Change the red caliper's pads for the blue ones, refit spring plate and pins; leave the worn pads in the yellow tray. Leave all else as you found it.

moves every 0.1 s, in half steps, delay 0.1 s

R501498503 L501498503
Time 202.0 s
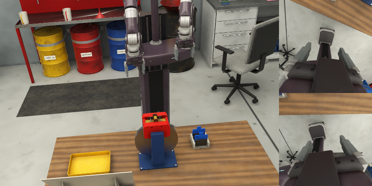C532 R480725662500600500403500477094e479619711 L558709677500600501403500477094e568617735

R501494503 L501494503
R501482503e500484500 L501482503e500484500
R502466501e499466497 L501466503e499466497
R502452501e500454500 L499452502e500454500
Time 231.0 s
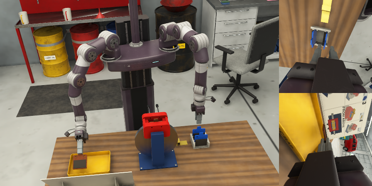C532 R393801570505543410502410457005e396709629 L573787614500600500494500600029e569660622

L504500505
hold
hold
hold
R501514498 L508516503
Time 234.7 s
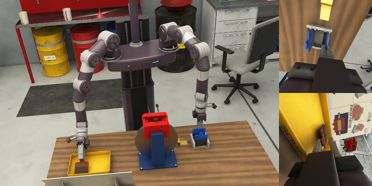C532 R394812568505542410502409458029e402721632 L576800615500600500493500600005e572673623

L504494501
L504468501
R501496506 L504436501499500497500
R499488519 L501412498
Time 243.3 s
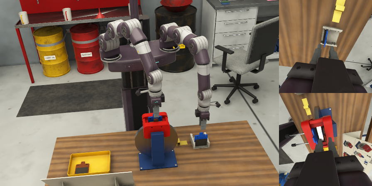C532 R507739573500600500506500400021e481632614 L577787600499600501494499600029e568663619

hold
hold
hold
hold
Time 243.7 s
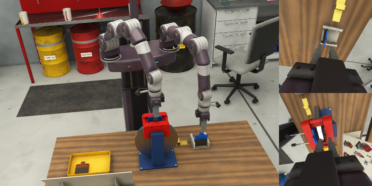C532 R507739573500600500506500400021e481632614 L577787600500600500494500600029e568664619

hold
R496498502 L496498499
R494498501 L496496499
hold
hold
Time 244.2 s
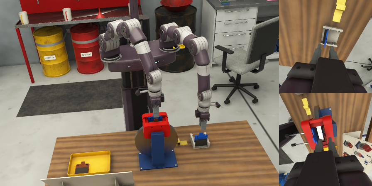C532 R507739573500600500506500400021e481632614 L577787600500600500494500600029e568663619

R498498503
hold
R498514503 L496510502
R495536504 L493528503
R495540504 L493538503
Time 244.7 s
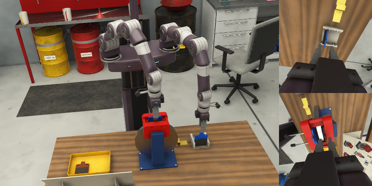C532 R506743573500600500506500400021e481634613 L576790600500600500494500600029e567666619

R496528502 L494536501
R499518502500500500500 L497528501
R498516503 L498522503
R498512503 L498520503
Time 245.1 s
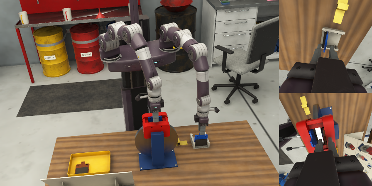C532 R506748573500600500506500400021e482638611 L576797600500600501494499600029e567673619

L497518501
L497512501
hold
hold
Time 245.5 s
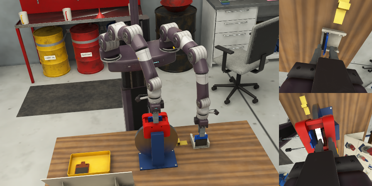C532 R506749573500600500506500400021e482639611 L576800600500600500494500600029e567676619

L498498503
hold
hold
R499498502500500500479 L499498502500500500471
hold
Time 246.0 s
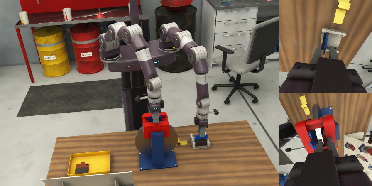C532 R506749573500600500506500400021e483639611 L576800600500600500494500600028e567676619

hold
hold
hold
R498474503 L499474502
R499442502 L499444502
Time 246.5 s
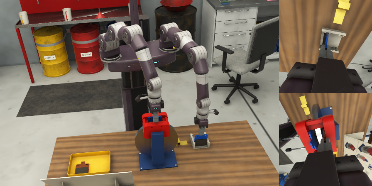C532 R506749573500600500506500400005e482637612 L576800600500600501494499600005e567675619

R499412502 L497416498498498499500
R496396502 L494400498498496499500
R491406503 L485396494500476500500
R484426501 L475402487501450503500
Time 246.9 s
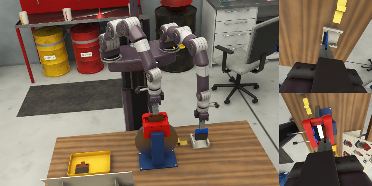C532 R506730573500600500506500400005e478625617 L575782599501600499490501600005e566656620

R468450500 L468400480499432502500
R447472500 L463396477500424500500
R420490503 L460394477500422500500
R396498506 L457392478499422502500
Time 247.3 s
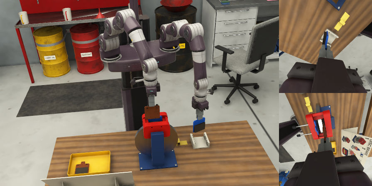C532 R498722574500600500506500400005e471619619 L569762595501600500444501583005e558638623

R383518507 L457392478499422502500
R383540507497500501500 L456396479501422503500
R390564502482500498500 L453404477499420502500
R400580497461500493500 L448414476499420502500
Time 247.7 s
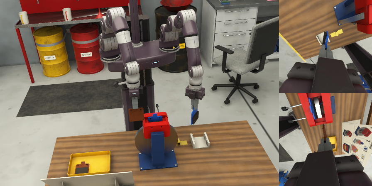C532 R474729574501600498506498400005e459618616 L560740590500600500408500538005e549623629

R409590495452500496500 L444430479499422502500
R410598496450502499500 L439440480499422502500
R415602500452502503500 L438456481499424502500
R413606499454504507500e449626440 L436466480499424502500
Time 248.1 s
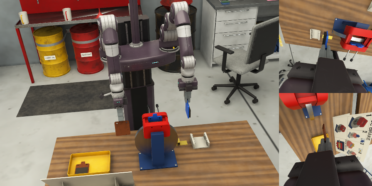C532 R455750572505593463505463407005e449632609 L548726586501600500402501482005e541618633

R415608500455506508500 L430476481499422502500
R418606499455506505500 L428482482499422502500
R420604503454502500500 L425488485499422502500
R422604504453498497500 L421494487499422502500
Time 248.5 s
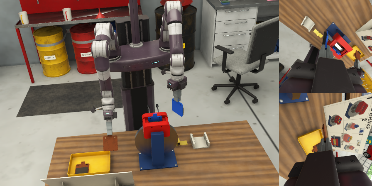C532 R437773570500576435505435424005e433667601 L533722581501600500428501431005e533618632

R425600507455498495500 L420496486499424502500
R429596507456498494500 L419496483499424502500
R444576507465498495500 L427498486499428502500
R460554509475500497500 L439498490499436502500
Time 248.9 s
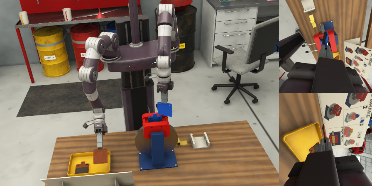C532 R421795569505550414503414450005e413701614 L516722577501600501477501403005e524622630

R480528508486500500500 L461502493497456501500
R495508507 L481508496499476502500
L493512500499488502500
L496514502
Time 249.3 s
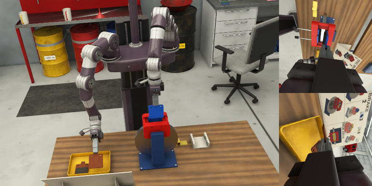C532 R417801570505543410502410457005e411708619 L508724575500600500506500400005e520625629

L499510504
hold
hold
R502496501497500501500 L502496504
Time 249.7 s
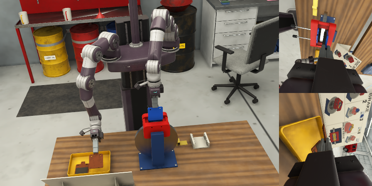C532 R417801570506543410502410457005e411708619 L507726575500600500507500400005e520625628

hold
hold
hold
hold
hold
